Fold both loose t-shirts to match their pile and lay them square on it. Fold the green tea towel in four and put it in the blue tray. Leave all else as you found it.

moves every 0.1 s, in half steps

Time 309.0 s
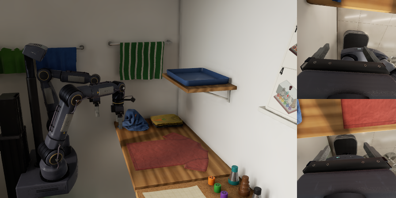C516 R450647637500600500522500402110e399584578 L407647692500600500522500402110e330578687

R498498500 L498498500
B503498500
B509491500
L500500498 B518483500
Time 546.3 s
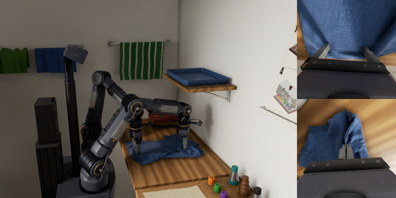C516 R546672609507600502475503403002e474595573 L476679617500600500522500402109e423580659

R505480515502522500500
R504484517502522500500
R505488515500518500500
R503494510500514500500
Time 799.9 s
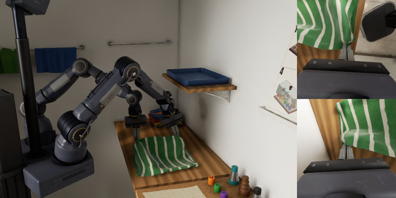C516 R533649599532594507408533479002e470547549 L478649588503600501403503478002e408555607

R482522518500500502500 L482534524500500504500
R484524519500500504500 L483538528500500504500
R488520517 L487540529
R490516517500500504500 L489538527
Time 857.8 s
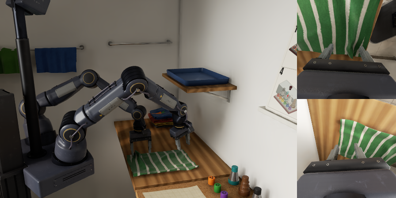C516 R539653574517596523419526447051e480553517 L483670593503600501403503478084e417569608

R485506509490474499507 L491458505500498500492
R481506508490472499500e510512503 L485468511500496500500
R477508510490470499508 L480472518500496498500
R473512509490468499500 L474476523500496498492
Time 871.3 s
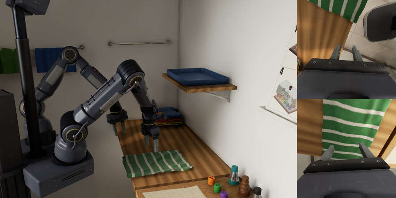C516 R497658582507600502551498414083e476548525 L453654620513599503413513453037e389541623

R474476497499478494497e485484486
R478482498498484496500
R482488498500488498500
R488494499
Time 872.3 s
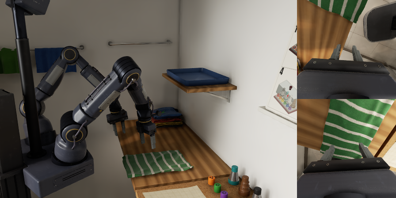C516 R493654581511599502561495421080e472544522 L453654621513599503412513453037e389541623

R499498510500498500500 L495498508 B498500496
R499498512 L495498510500498500500 B498501495
R499498514500498500500 L495498510500496500500 B498501493
R498498518500496500500 L495500514500496498500 B497501491
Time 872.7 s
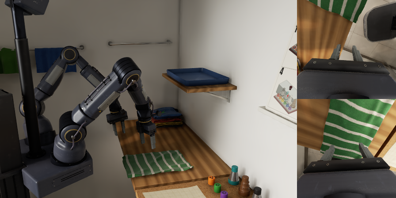C516 R493654581510599502561495421080e472545522 L453654621513599503412513453037e389541623

R500498522500494500500 L494500516500496498500 B496501490
R500498524 L492498517500496500500 B496501489
R499498528500496500500 L492498519500494500500 B496501487
R499498530500494500500 L494498523500494500500 B495501486
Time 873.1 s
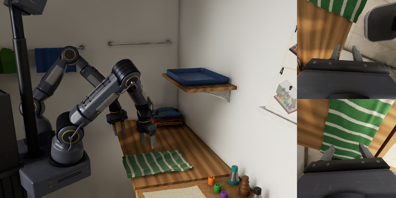C516 R493654581510599502561495421080e471547521 L453654621513599503413513453037e389541623

R501498534500492500500 L491498525500494500500 B494501485
R501498534500494498500 L491498525500494500500 B494502484
R500498536500494498500 L491500527500492500500 B494502482
R500498540500492500500 L491500531500492500500 B493502481
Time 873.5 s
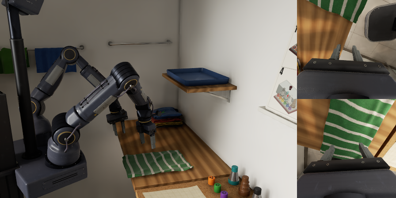C516 R493654581511599502561495421080e470550519 L453654621513599503413513453037e389541623

R500498542500492500500 L489498531500492500500 B493502480
R502498542500492500500 L489498531500492500500 B493502479
R501498546502490500500 L488498535500492500500 B492502478
R501498548502490500500 L490498535502492500500 B492502478
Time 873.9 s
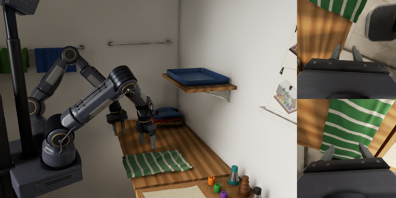C516 R493654581510599502561496421080e468553517 L453654621513599502412513453037e389541623

R499498548500492498500e515524532 L488498535502490498500 B492502478
R501498550500492498500 L488500537500490498500 B492502477
R501498550500490500500 L488500537500490500500 B491503476
R503498553500490500500 L488498537500490500500 B491503475
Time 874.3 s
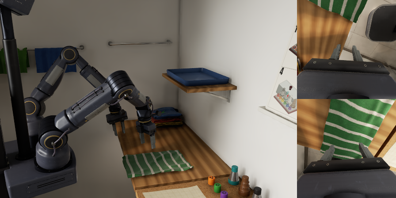C516 R493654581510599502561495421080e465557515 L453654621513599503413513453037e389540622

R501498552500490500500 L488498537500490500500 B491502476
R501498552500490500500 L488498539500490500500 B492502476
R501500552500490500500 L488500539500490500500 B492502475
R501500552500490498500 L488500537500490500500 B491503475
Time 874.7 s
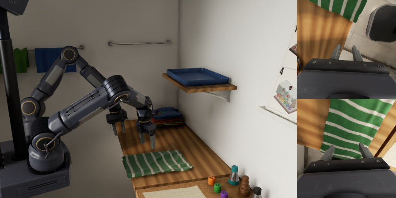C516 R493654581510599502561495421080e461562514 L453654621513599503413513453037e389540621

R501498550500490498500 L488498537500490500500 B491503476
R501496550502490500500 L486496537500490500500 B491503476
R501498550502492500500 L488498537500492500500 B492502477
R503500551500492500500 L490500535500492500500 B492502476
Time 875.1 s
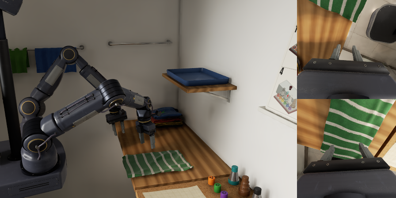C516 R492654581510599502561496421080e456566514 L452654621513599503413513453037e389540621

R501498548500490500500 L491500533500490500500 B492502477
R502498544500490500500e507526535 L489500533500490500500e497498506 B492502478
R502498544500492498500 L489498533500492500500 B492502479
R502500542500492498500 L491498529500492500500 B493502480
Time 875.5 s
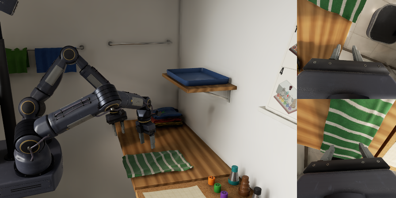C516 R492654581510599502561495421080e452570514 L452654620513599503412513453037e389540620

R502500540500492500500 L491498531500492500500 B493502480
R500498536500492500500 L491498529502494500500 B493502482
R500498536500494500500 L491498525502494500500 B494502483
R501498534500494498500 L492498523500494498500 B494501484
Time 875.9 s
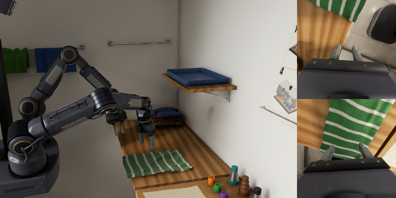C516 R492654581510599502561495421080e447574516 L452654620513599503412513454037e389540619

R501500530500494500500 L494500523500494500500 B495501485
R499498526502494500500 L492498519500494500500 B495501486
R499498526502496500500 L494498518500494500500 B496502487
R500498522500496498500 L494498516500496500500 B496501489
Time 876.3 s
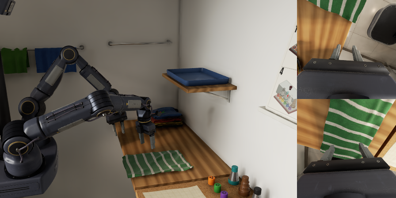C516 R492654581510599502561496421080e443576517 L452654620513599503413513453037e389540619

R500498518500496500500 L495498514500496500500 B497501491
R499498514500496500500 L495498512 B497501492
R499498512 L497500508500498500500 B497501494
R499500510 L497500506 B498500495
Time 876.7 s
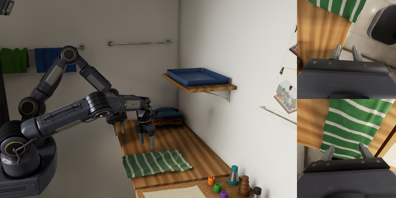C516 R492654581510599502561495421080e441578518 L452654620513599503412513454037e389540619

R499498506 L496498504500498500500
R500498502500498500500 L498498502 B500500498
hold
hold
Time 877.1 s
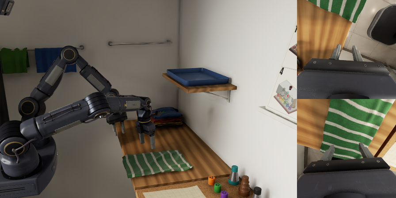C516 R492654581510599502561495421080e440579518 L452654620513599503412513453037e389540619

hold
R493496485498494500500 L498496496
R491494471496488498497 L501492492502502498500
R486490456496482496500 L503490486504504498500
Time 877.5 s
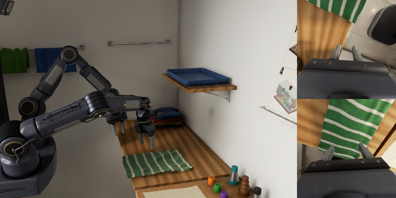C516 R492654578511599501565494424080e440577515 L452653620514599503412513454037e389539619

R481488448494476495500 L504488482504506498503
R480486442492472497500 L504488480504506496500
R478488442492472497495 L504488482504506496505
R477490443492472497500 L504490484506508497500
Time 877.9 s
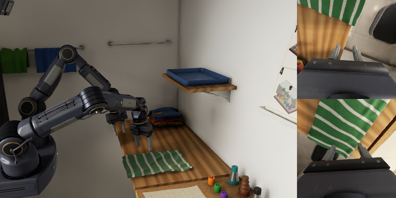C516 R488652567514599499578489438072e439569504 L453651616516599506411516458042e388538616

R479490446492470495497 L504490484506508499500
R479490450492470495500 L504490482504506498500
R479490452492470495500e490482457 L504492484504506496504
R478492456492470497500 L504494484504506496500
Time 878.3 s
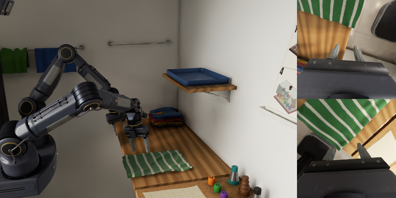C516 R484650555518598497589483458069e436563494 L455650613518598509409520464046e388537612

R478492458492470497495 L501494486504506496500
R480494462492472495500 L501494486506506497500
R479494466492472495500 L501494486506506499504
R479496470492470495500 L501496486504506498500
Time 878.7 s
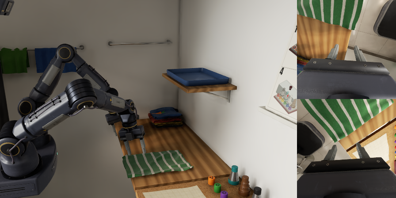C516 R479649547522598496595478480064e433558487 L456648610520597512408523469050e388536609

R479496472492472495495 L501496490504506496500
R476496476492472497500 L501496488504506496500
R478496480492472497500 L501496488504506498504
R479498484492470495500 L501498488506508499500
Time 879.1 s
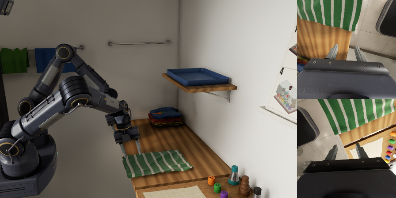C516 R475648542525597495597475502059e430555482 L456648607522597514407525474054e388536607

R477498488493472493496 L499498490506506497500
R477498492495478489500e489490489 L497498492507504491500
R477498494496486483500 L497498492508502485500
R476500496498494478500 L491502489508500479500
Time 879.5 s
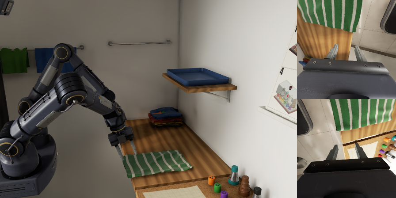C516 R471648539534594496592467520055e426551480 L456648605529594518408532479054e387534601

R474502497501500472500 L485504488511498473500
R474504499501504470500 L479504488511496471500
R474504499503504470497 L475504487511496473497
R476506504503504470500 L473508487511498473500
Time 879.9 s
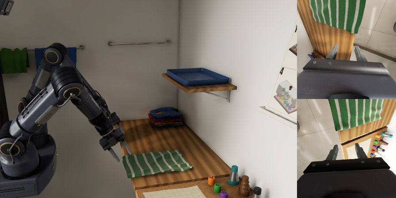C516 R465649539554584497583448518055e424547484 L452649603546585526417551480054e383535575

R478506504501504470496 L475506487511498471500
R479508506501504470500 L479502490511496469500
R483508508503502470500 L483502492511496471500
R489504507502502482500 L492500495508498483500e478562434
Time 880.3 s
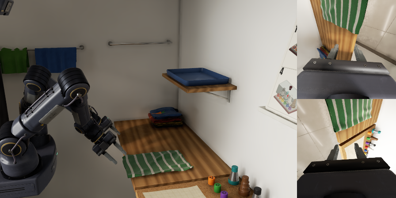C516 R461651540571570497570430516051e428550492 L448651600562571534430570483051e375557534

R496500504501502494500 L498500500503500494500e503494506
Le515466536
Le514466538
Le512468537
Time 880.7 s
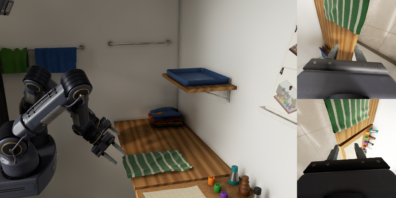C516 R461651541573569496568428515051e429551493 L448651600564569535432572484051e376553538

Le512470537
Le512474537
Le512474537
Le512474539
